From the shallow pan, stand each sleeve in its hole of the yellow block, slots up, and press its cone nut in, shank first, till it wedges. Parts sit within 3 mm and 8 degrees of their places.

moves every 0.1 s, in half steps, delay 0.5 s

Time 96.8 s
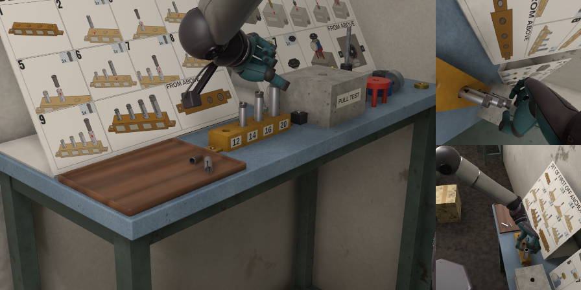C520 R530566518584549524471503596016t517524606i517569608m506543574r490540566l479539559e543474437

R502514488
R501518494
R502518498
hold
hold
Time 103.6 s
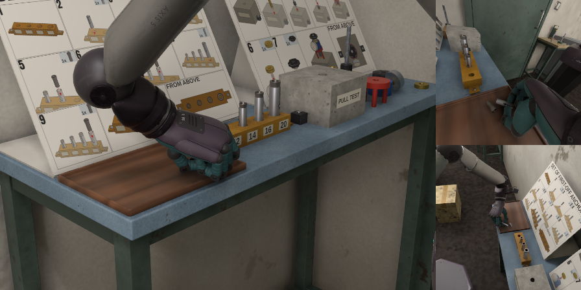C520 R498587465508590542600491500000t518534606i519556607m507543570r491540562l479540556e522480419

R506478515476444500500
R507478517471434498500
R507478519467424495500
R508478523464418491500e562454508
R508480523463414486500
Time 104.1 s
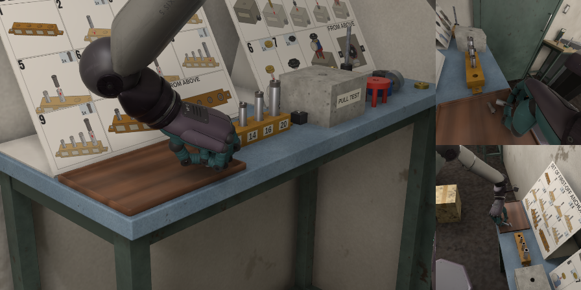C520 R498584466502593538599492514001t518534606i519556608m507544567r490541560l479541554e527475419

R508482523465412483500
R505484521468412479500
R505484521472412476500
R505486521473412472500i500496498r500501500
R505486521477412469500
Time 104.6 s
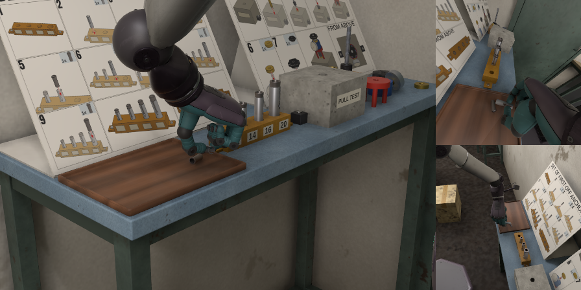C520 R499580469492598516582497557001t518534606i519556609m507544567r490541560l479541554e538466420

R505488521481410467500
R505488521484410464500t500504498m500500499r500501499
R505490519488412461500t500505498i501495497m500500498r500501498l500500499
R503490520492412461500l500500498
R503490520496412460500t500506497i501494496m500501498r500501498
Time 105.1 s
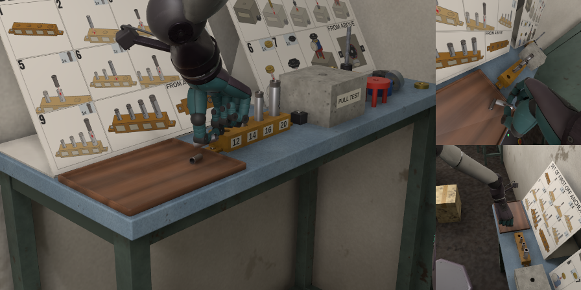C520 R500578472505600494537503593001t518534606i519556608m507544567r490541560l479541554e547462424

R503492520500412462500m500501498r500501498l500501499
R505492519506412461500l500501499
R505492517510412462500
R505492517514412463500
R505492519517412467500
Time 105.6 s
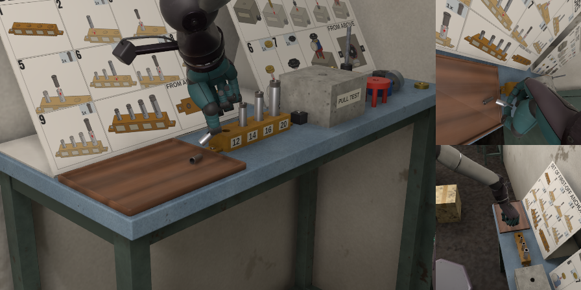C520 R501575476533594496481510598001t518534606i519556608m507544565r490542558l478541552e552462427

R505492519521412468500
R505494519526412470500
R505494519528412473500
R505494521530412475500
R507496521533412479500
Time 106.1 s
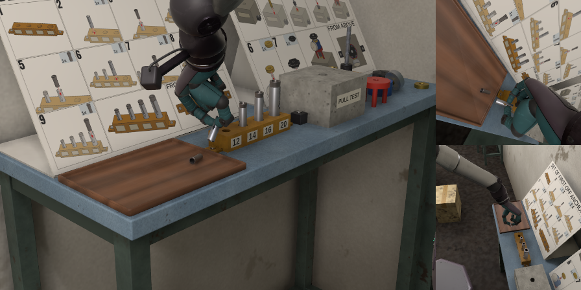C520 R502574481550584522438517576001t518534606i519556608m507545563r490543556l478542551e553461427

R510496523534414483500
R510498523535416488500
R508498523533422493500e581518566
R505500521530430495500e587526573
R505500521524444498500e580528568
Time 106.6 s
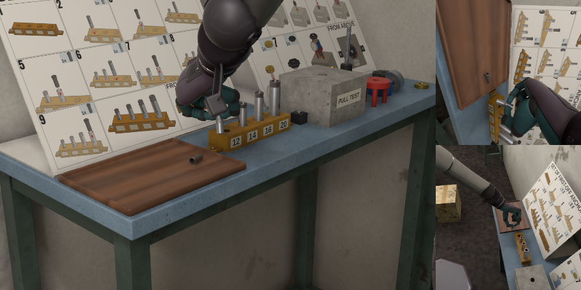C520 R502572487537565566407524529001t518534606i519556608m507545563r490543556l478542551e557458425

R505502521518458501500e564528557
R505504517512474502500e543522542
Ri501495497
Rt501504498i501496498
Rt500503499i500497499m500499501r500499501l501499501
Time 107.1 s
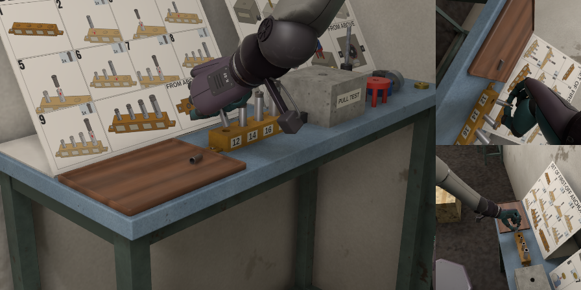C520 R502571493501546589406530485001t518534606i519556608m507545563r490543556l478542551e570461436

R502498500500498500500m500499502r500499502l501499502
Ri501497498m500499503
Rr500500502
hold
hold
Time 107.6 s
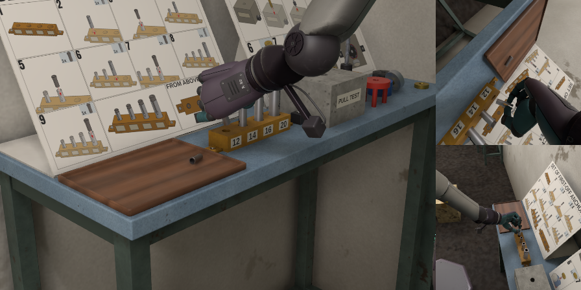C520 R502571496487540591409531474001t518534606i519556608m507545563r490543556l478542551e576464441

hold
hold
hold
R500500498
hold
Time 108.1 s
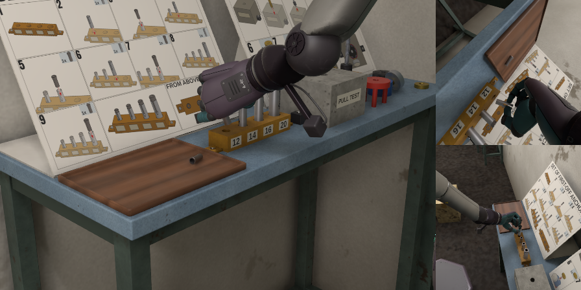C520 R502571496487540591409531473001t518534606i519556608m507544566r490542559l479541553e576464441

hold
R502498498
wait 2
R504506499499500504500
R504514499495502507500
R506516499
R502514498
hold
R497504496
R497502496499498506500
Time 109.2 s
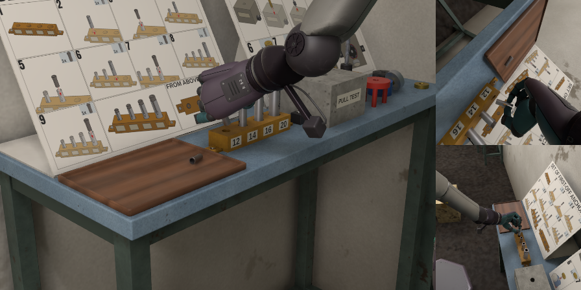C520 R502572496486541590408530473001t518534606i519556608m507544566r490542559l479541553e576465442

R498500498496498515500
R504500499494500525500
R511500502489500534500
R514502502488500538500
R514504502490500540500
